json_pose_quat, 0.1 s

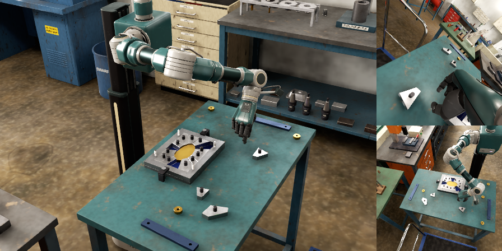R 579 -149 83, -2 -1 -100, 9 -100 0, 15, tips 15 26 124, 15 68 126, 7 44 74, -10 40 65, -22 39 60. Base. Camera 1051 -1426 993, -42 74 -53, 88 48 -3
{"arm": {"position": [0.579, -0.149, 0.083], "rotation": [0.002, 0.999, 0.045, -0.010], "gripper": 0.015, "thumb": [0.015, 0.026, 0.124], "index": [0.015, 0.068, 0.126], "middle": [0.007, 0.044, 0.074], "ring": [-0.010, 0.040, 0.065], "little": [-0.022, 0.039, 0.060]}, "base": [0.000, 0.000, 0.000]}

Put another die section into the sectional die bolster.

{"arm": {"position": [0.618, -0.137, 0.071], "rotation": [0.001, 0.997, 0.080, -0.002], "index": [0.015, 0.067, 0.125], "little": [-0.021, 0.039, 0.060]}}
